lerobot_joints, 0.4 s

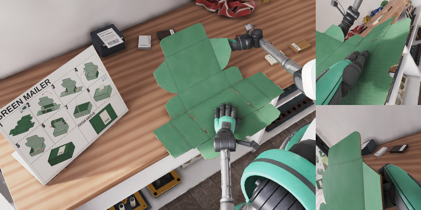R joints 44 23 3 38 91 -72 -17, 618 -261 931, -4 94 -35, 100 4 0, 4, tips 14 38 124, 21 57 125, 4 57 125, -12 58 122, -28 60 109. L joints 5 13 -46 103 21 -40 -11, 360 -111 803, 16 -27 -95, -56 76 -31, 32, tips 56 -104 74, 27 -145 93, 4 -157 97, -18 -148 93, -40 -124 84. Torso joints 323. Base. Camera -12 599 1924, 46 -42 -78, -68 -73 -1
{"right_j1.pos": 43.7, "right_j2.pos": 22.8, "right_j3.pos": 3.1, "right_j4.pos": 37.7, "right_j5.pos": 90.7, "right_j6.pos": -71.7, "right_j7.pos": -16.5, "right_grip.pos": 5, "right_thumb_x.pos": 14.3, "right_thumb_y.pos": 38.0, "right_thumb_z.pos": 124.1, "right_index_x.pos": 20.7, "right_index_y.pos": 57.4, "right_index_z.pos": 125.3, "right_middle_x.pos": 3.7, "right_middle_y.pos": 57.4, "right_middle_z.pos": 124.8, "right_ring_x.pos": -12.4, "right_ring_y.pos": 58.3, "right_ring_z.pos": 121.8, "right_little_x.pos": -27.9, "right_little_y.pos": 60.1, "right_little_z.pos": 109.3, "left_j1.pos": 4.9, "left_j2.pos": 13.3, "left_j3.pos": -45.7, "left_j4.pos": 103.0, "left_j5.pos": 21.4, "left_j6.pos": -40.3, "left_j7.pos": -10.7, "left_grip.pos": 34, "left_thumb_x.pos": 55.7, "left_thumb_y.pos": -104.0, "left_thumb_z.pos": 74.1, "left_index_x.pos": 26.9, "left_index_y.pos": -145.3, "left_index_z.pos": 93.4, "left_middle_x.pos": 3.9, "left_middle_y.pos": -157.3, "left_middle_z.pos": 96.9, "left_ring_x.pos": -18.1, "left_ring_y.pos": -148.3, "left_ring_z.pos": 93.3, "left_little_x.pos": -40.0, "left_little_y.pos": -124.0, "left_little_z.pos": 84.0, "t1.pos": 322.9, "forward.pos": 0.0, "left.pos": 0.0, "turn_left.pos": 0.0}

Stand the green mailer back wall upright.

{"right_j1.pos": 33.5, "right_j2.pos": 23.5, "right_j3.pos": 4.2, "right_j4.pos": 53.3, "right_j5.pos": 93.3, "right_j6.pos": -79.8, "right_j7.pos": -11.9, "right_grip.pos": 7, "right_thumb_x.pos": 16.2, "right_thumb_y.pos": 35.8, "right_thumb_z.pos": 124.4, "right_index_x.pos": 21.1, "right_index_y.pos": 57.5, "right_index_z.pos": 125.2, "right_middle_x.pos": 3.7, "right_middle_y.pos": 57.6, "right_middle_z.pos": 124.9, "right_ring_x.pos": -12.5, "right_ring_y.pos": 58.2, "right_ring_z.pos": 121.9, "right_little_x.pos": -27.9, "right_little_y.pos": 60.0, "right_little_z.pos": 109.3, "left_j1.pos": 6.0, "left_j2.pos": 12.4, "left_j3.pos": -46.1, "left_j4.pos": 101.0, "left_j5.pos": 21.5, "left_j6.pos": -44.2, "left_j7.pos": -10.3, "left_grip.pos": 18, "left_thumb_x.pos": 56.1, "left_thumb_y.pos": -104.1, "left_thumb_z.pos": 74.3, "left_index_x.pos": 26.9, "left_index_y.pos": -137.3, "left_index_z.pos": 102.9, "left_middle_x.pos": 6.4, "left_middle_y.pos": -141.7, "left_middle_z.pos": 113.6, "left_ring_x.pos": -17.0, "left_ring_y.pos": -137.3, "left_ring_z.pos": 105.5, "left_little_x.pos": -40.1, "left_little_y.pos": -123.3, "left_little_z.pos": 84.6, "t1.pos": 322.3, "forward.pos": -0.1, "left.pos": 0.1, "turn_left.pos": 0.0}
